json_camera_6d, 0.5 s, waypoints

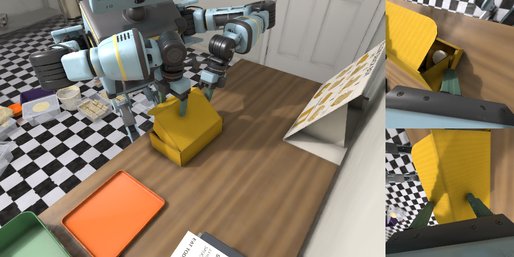R -67 -76 807, -5 67 74, 75 52 -42, 82. L 49 -93 909, -24 87 42, 50 -26 83, 0. Base. Camera 642, -4 -73 -69
{"right": {"position": [-0.067, -0.076, 0.807], "rotation": [0.664, -0.532, 0.525, 0.745, 0.521, -0.416], "gripper": 0.082}, "left": {"position": [0.049, -0.093, 0.909], "rotation": [-0.834, -0.409, 0.370, 0.496, -0.262, 0.828], "gripper": 0.000}, "base": [0.000, 0.000, 0.000]}

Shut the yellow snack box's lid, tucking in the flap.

{"right": {"position": [-0.059, -0.058, 0.815], "rotation": [0.661, -0.532, 0.529, 0.744, 0.372, -0.555], "gripper": 0.072}, "left": {"position": [0.049, -0.087, 0.916], "rotation": [-0.840, -0.404, 0.362, 0.487, -0.267, 0.832], "gripper": 0.000}, "base": [0.000, 0.000, 0.000]}
